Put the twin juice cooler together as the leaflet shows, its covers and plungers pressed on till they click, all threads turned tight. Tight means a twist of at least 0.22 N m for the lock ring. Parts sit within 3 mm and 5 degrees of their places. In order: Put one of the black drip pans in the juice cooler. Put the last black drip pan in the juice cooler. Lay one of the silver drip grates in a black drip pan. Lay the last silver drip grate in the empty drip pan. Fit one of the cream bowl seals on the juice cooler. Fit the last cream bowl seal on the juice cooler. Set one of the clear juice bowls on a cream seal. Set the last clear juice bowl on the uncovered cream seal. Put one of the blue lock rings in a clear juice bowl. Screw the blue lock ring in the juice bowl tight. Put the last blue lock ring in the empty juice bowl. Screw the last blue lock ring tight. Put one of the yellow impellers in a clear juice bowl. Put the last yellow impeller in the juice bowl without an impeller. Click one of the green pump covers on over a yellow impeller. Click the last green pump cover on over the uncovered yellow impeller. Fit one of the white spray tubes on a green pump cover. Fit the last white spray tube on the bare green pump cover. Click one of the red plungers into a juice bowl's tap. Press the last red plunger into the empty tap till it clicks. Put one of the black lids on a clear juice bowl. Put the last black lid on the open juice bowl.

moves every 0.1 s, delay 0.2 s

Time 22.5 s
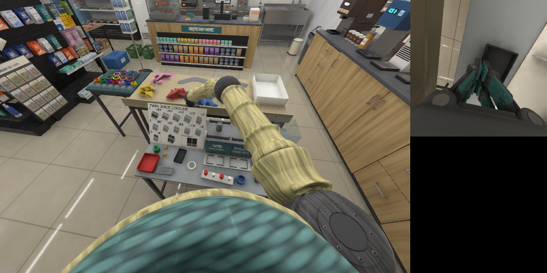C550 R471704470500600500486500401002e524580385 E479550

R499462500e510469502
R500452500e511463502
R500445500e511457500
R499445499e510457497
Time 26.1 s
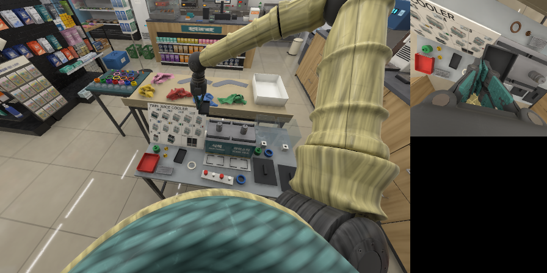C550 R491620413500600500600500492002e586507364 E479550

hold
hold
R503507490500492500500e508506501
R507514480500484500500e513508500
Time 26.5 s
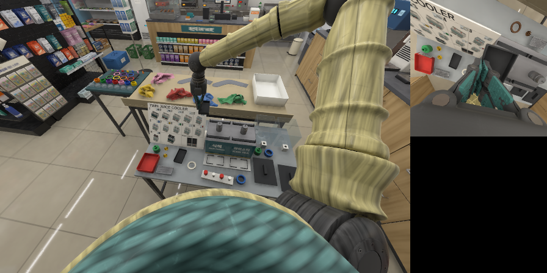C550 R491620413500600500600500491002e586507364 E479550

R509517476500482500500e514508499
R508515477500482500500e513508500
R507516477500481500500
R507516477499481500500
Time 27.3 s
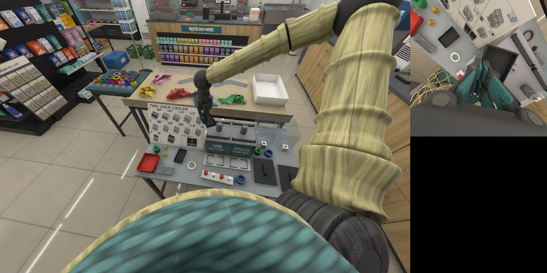C550 R497632395500600500591500542002e595513364 E479550

R508515477500481500500e508507500
R508516477499481500500e508508500
R507516477500482500500e507508501
R508516477500482500500e506508501
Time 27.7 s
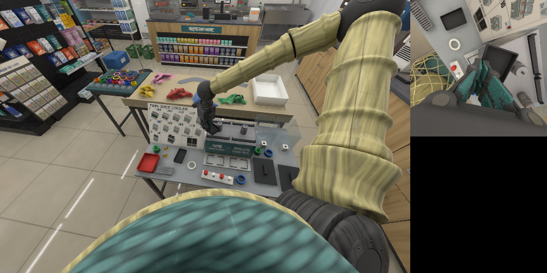C550 R501639385500600500576500566002e600517363 E479550

R508515477500481500500e506506500
R508516477500482500500e505508501
R508516477500482500500e504507501
R507516478499481500500e503507502
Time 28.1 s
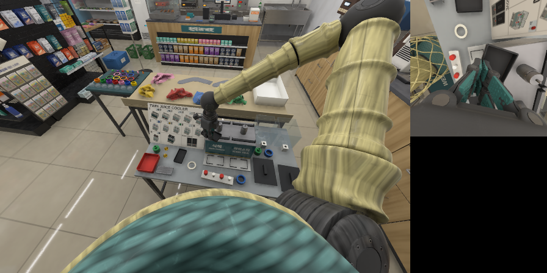C550 R505646376500600500554500584002e603520364 E479550

R506518480500481500500e501509503
R506520482500482500500e499510505
R506526483500486500500e495513508
R505534485500490500500e491517512
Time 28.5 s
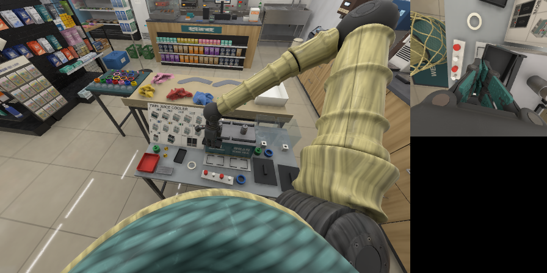C550 R508654367500600500528500596002e604523365 E479550

R503544490e486525516
R501551495e482531519
R500554499500500500500e482535519
R500552500e482535517
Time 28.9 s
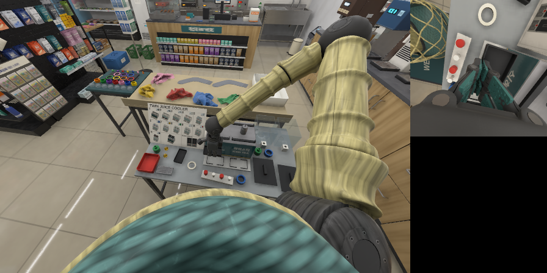C550 R510671361500600500516500599002e600531370 E479550

R500543499e487532512
R500531499
R500516500
R500505500
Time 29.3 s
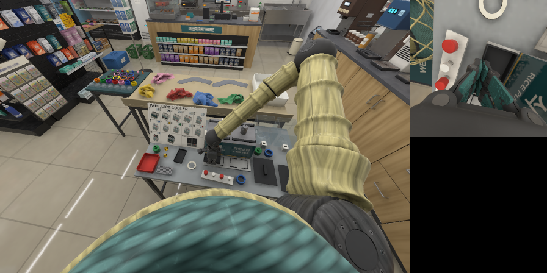C550 R510691361500600499516501599002e592546377 E479550

hold
hold
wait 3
R503502504499500501500
R508505507497500503500
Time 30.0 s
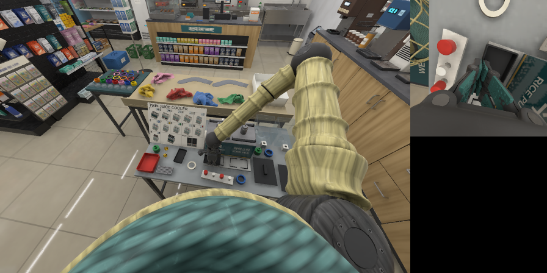C550 R510693361500600500516500599002e591549378 E479550

R512507510495500505500
R513508511495500505500
R509509508496500503500
R504509502
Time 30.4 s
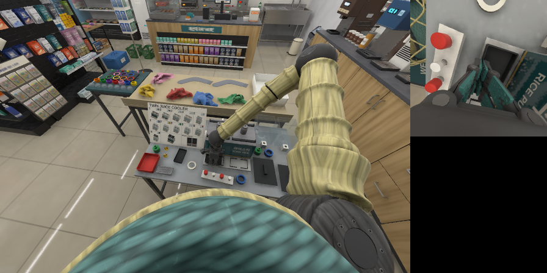C550 R513695364496600495516505599002e596549376 E479550

R502506502
R503503502502500499500
R503503501503500497500
R500505500505500496500
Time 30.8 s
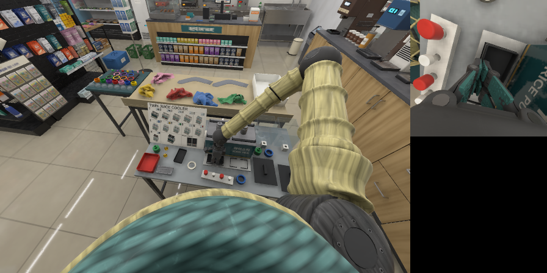C550 R516698366493599492516509598002e599551376 E479550

R499506500506500496500
R498505499505500496500
R498504500503500497500
R498504500
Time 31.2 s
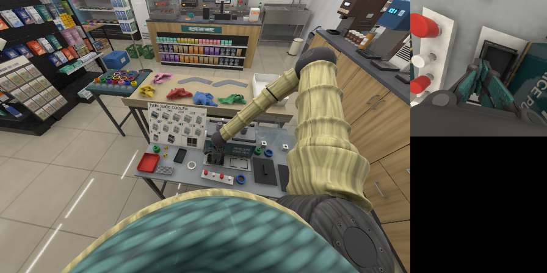C550 R516700366498600499516502599002e595552377 E479550

hold
hold
R500502499500500500510
R500502499500500500508
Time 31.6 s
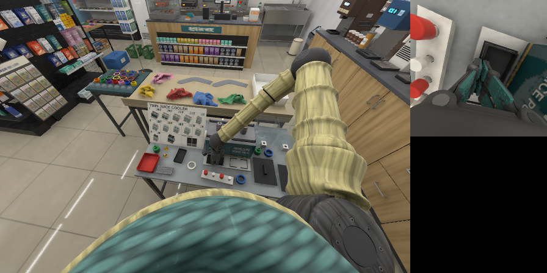C550 R515701366500600501516499599002e593552378 E479550

hold
hold
R499498500
R499491500
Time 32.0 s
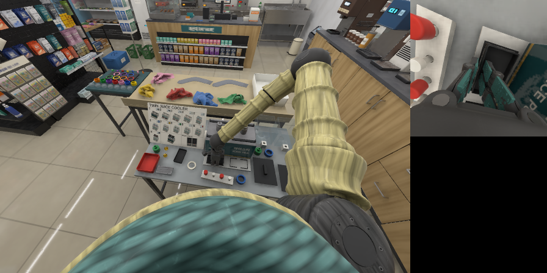C550 R516701366500600501516499599014e593553378 E479550

R497482500500499500500e506488496
R490473502500492500500e498478497
R482467505500486500510e487470498
R479469506500483499500e482470499
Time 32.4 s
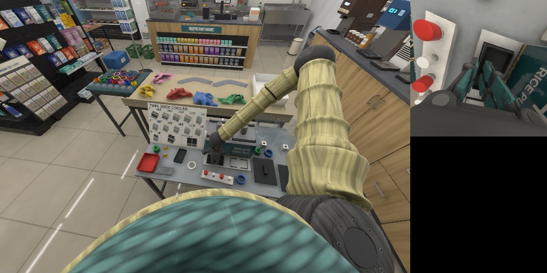C550 R515696366500600501514499599014e594550377 E479550

R480475505500482499500e482476500
R480483504499482500500
R480490505499482500500
R481495505500482500500
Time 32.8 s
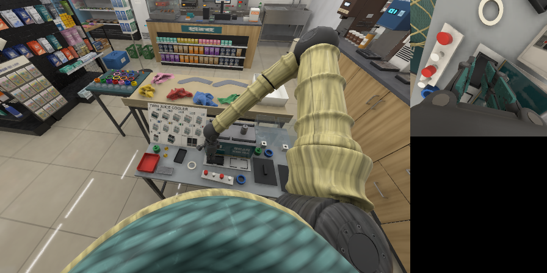C550 R506683369500600501488499599024e588538377 E479550

R481497505500482500500e482496503
R481500505500482500500
R480502505500482501500
R477503506500482501500
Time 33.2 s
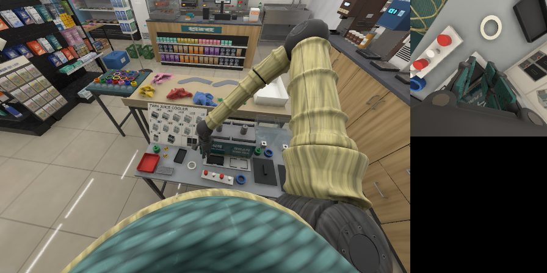C550 R497681371500600501458500591024e576534379 E479550

R476504506500482500500e477503505
R475506506500482500500e475505505
R473508506500482500500e474508506
R471509508500482500500e474510506
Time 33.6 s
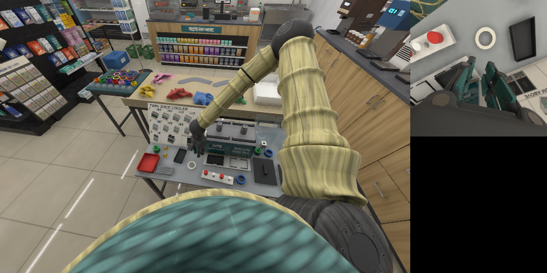C550 R488682373500600500438500578024e569534380 E479550

R470510508500482500500e473511505
R471511507500482501500e474512504
R473511506500482501500e477513504
R475510506501482500500e477511503
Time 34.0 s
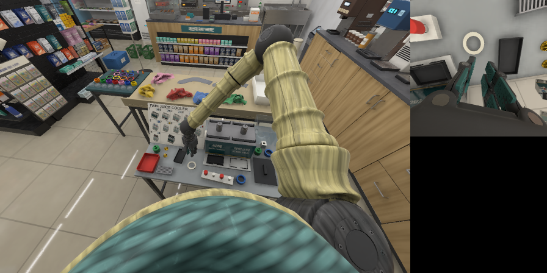C550 R475686376500600500419500558024e556538383 E479550

R477510506501483500500e481512503
R480508505500486500500e485510502
R486506504500489501500
R492504502500494501500
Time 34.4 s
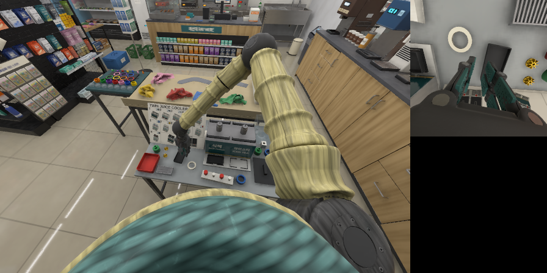C550 R465690379501600500406500535024e547544384 E479550

R497501501500498500500
hold
hold
hold
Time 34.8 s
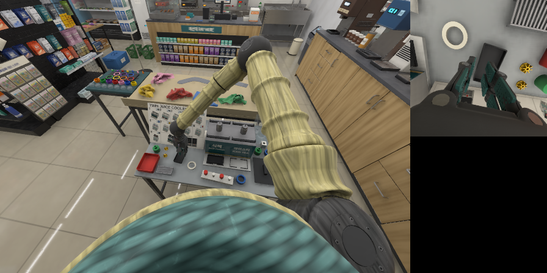C550 R461691380500600500404500527024e543546385 E479550

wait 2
R500507500
R500515500
R500523500501500500500
R500527500e492519503
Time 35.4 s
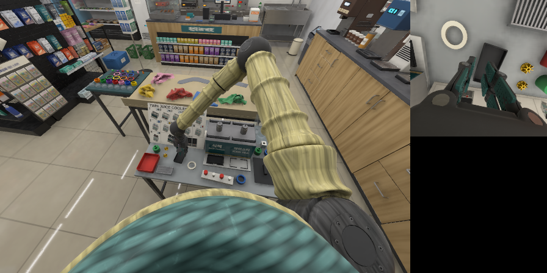C550 R461693380500600500404500527024e543546385 E479550

R501523500
R501514501
R500506500
R499502499
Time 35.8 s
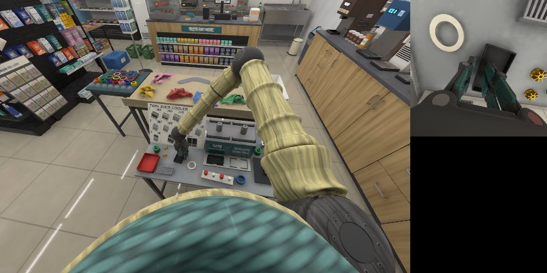C550 R462703380500600500404500527024e539554386 E479550

hold
R500501500500500500476
hold
hold
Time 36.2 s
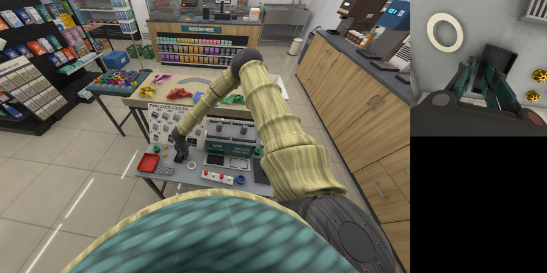C550 R461704380500600501404500527024e539555386 E479550

hold
hold
hold
R501493498500501500500
R505486496500502500500
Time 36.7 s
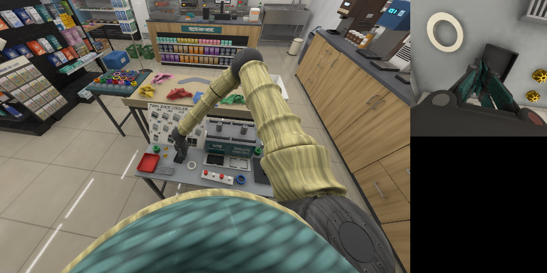C550 R462704381500600501404500527002e539555386 E479550

R515483490500508500500e518484499
R526483483500514500500
R532481478500517500500
R534480477499517500500e530480495
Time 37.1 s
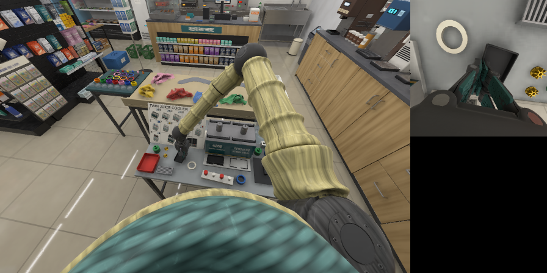C550 R465699378500600501406500533002e543550386 E479550

R533481477499518500500e534483495
R534482478499518499500e535485495
R534484480499518499500e533487494
R533487482500518500500e535491493
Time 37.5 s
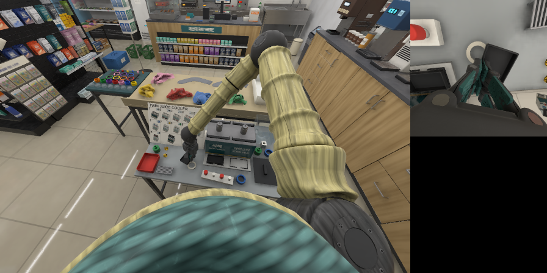C550 R479690369499600501417499556002e556541384 E479550

R534490484500518500500e538495493
R535493486499518499500e540498493
R536496488499518499500
R537499490500518499500
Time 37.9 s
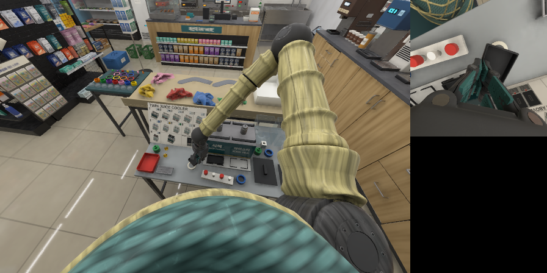C550 R494684361499600501436499577002e572537381 E479550

R538501492500518500500
R539504493500517500500e548511485
R540507495500517499500
R541509498500518499500
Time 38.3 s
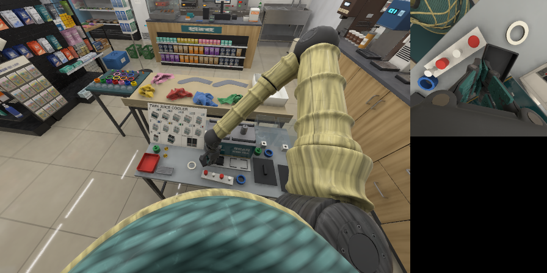C550 R510683356500600500459499591002e590538376 E479550

R541511499500518500500
R542513500500518500500e551517475
R542514501500518499500e549518474
R540515502500517499500
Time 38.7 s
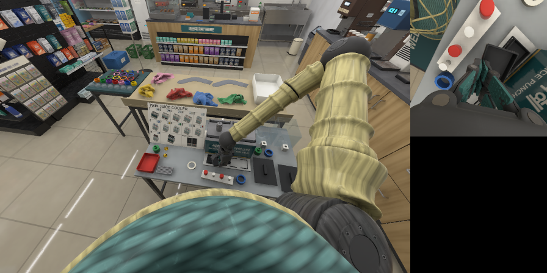C550 R528687355500600500485500599002e612543367 E479550

R533513501500514499500
R525509500501511500500
R513504500501507500500
R504502500
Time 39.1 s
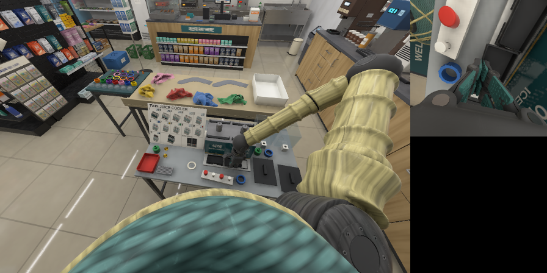C550 R545693356500600500510500599002e631551356 E479550

hold
hold
R500500500
hold
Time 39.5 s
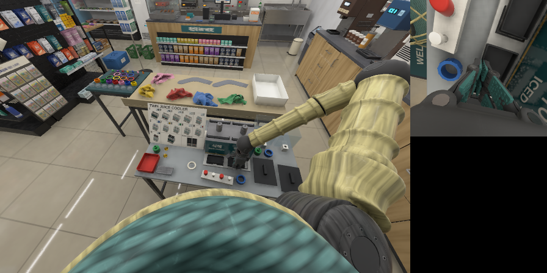C550 R549694356500600501516499599002e635552353 E479550

hold
hold
hold
hold
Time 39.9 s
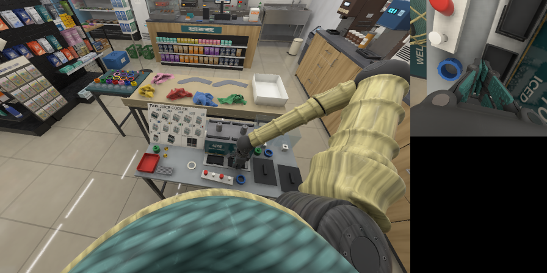C550 R549694356500600501516499599002e635552353 E479550

R499500499
hold
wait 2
R504503502498500501500
R508505506496500502500
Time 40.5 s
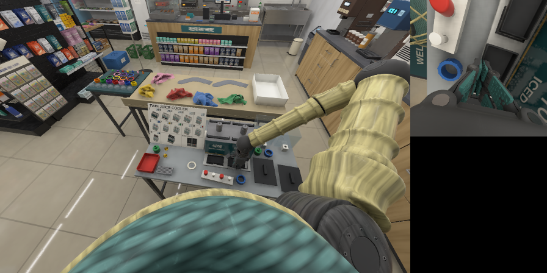C550 R549694356500600501516499599002e635552353 E479550

R512506509495500504500e510499490
R513507508494500504500e510502490
R509508505496500502500
R504509502
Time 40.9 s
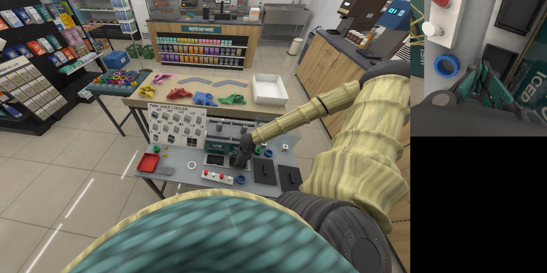C550 R553696358495600494516506598002e637551351 E479550

R502506502
R503503503501500499500
R503503501503500498500
R500505499505500497500
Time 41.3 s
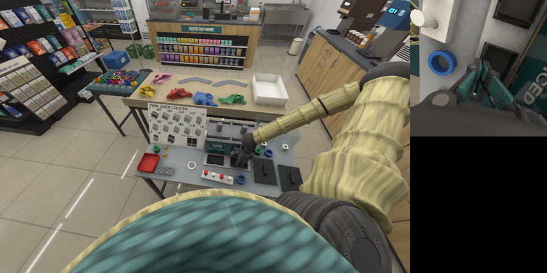C550 R556699360495600492516509598002e638552350 E479550

R498505499506500496500
R498505499505500496500
R498504499
R498503499501500499500
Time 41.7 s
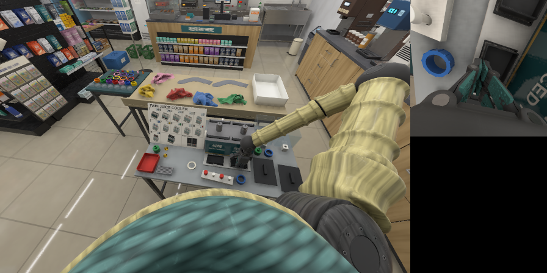C550 R556701360500600499516501599002e637554352 E479550

hold
R499502499
hold
hold
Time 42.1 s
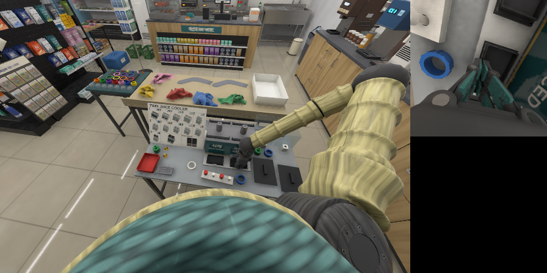C550 R555701360501600501517499599002e636555353 E479550

R499502499499500500510
R499502499499500500508
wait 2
R500495500
R500486500
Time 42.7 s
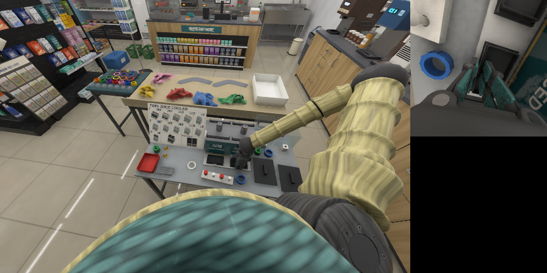C550 R555702359501600500517499599014e635555353 E479550

R499474500e516492483
R499462499e524490474
R499455499e525486471
R499454499e521486472
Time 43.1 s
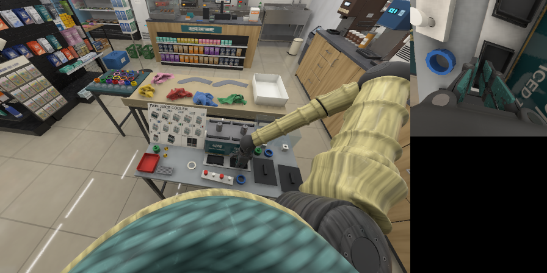C550 R555696359501600500517499599014e639553349 E479550

R498455500500500499500e519487474
R496453500e517486476
R493452499e511484481
R483463499500505499500e494481501
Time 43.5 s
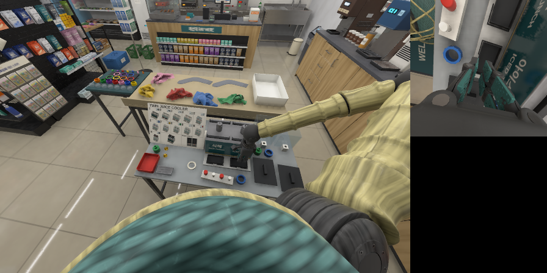C550 R555675359501600501517499599014e649547336 E479550

R471477498500511499540
R460491498499516500540
R453501497499518500540
R451506496499518500540e444485548
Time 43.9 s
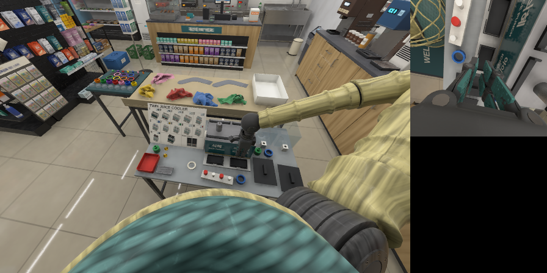C550 R548659359501600501524498597014e647539336 E479550

R449507496500518501540e444493544
R449507496500519501536e443497540
R449508496500519501500e443499536
R449509496500518501500e445503532
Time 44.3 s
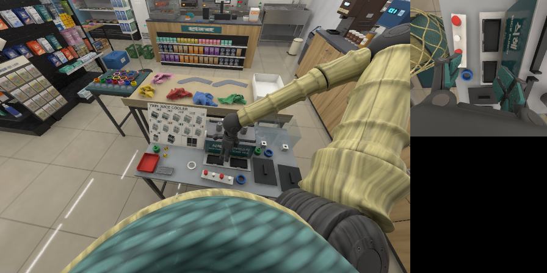C550 R527660358502600500549499587086e623532356 E479550

R449509496500518501500e446506528
R450511497500519501500e446509525
R450514497500518501500e448512523
R450516497500518501500e448514521
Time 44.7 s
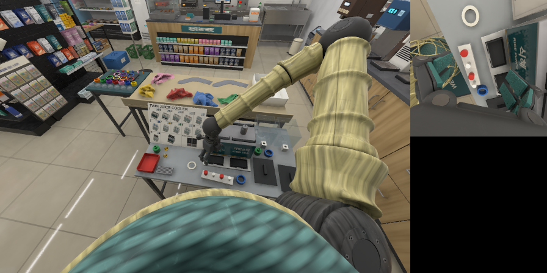C550 R505664356502600500572499570105e597532371 E479550

R449518497500518501500e447517518
R450520497501518501500e447519515
R450521496501518501500e450522513
R450522497500518501500
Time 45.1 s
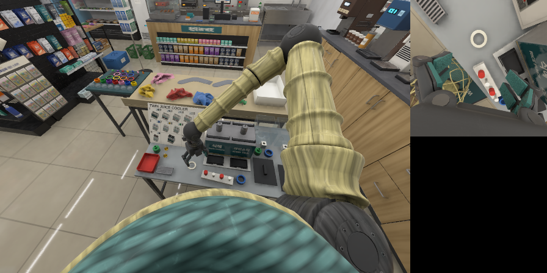C550 R483670354502600499588499548105e573538381 E479550

R451524497500518501500
R451524497501517501500e453525505
R451523497501517501500e454527502
R451523498501518501500e455526500
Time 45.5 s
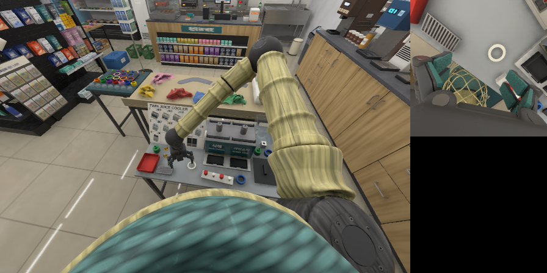C550 R462680353502600499597499522105e550547385 E479550

R452522498501518501500e457525498
R460519498500514501500e465521497
R470515499500510501500e475516497
R484508500501506501500e487510498
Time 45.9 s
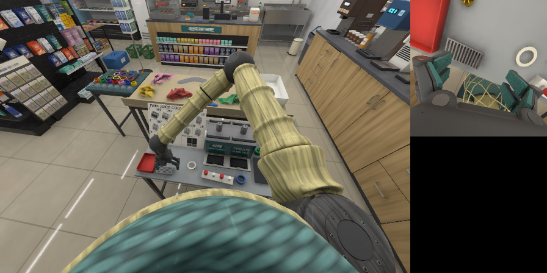C550 R440689351501600500600499496105e529559385 E479550

R495503500e498503500
Re500499500
hold
hold
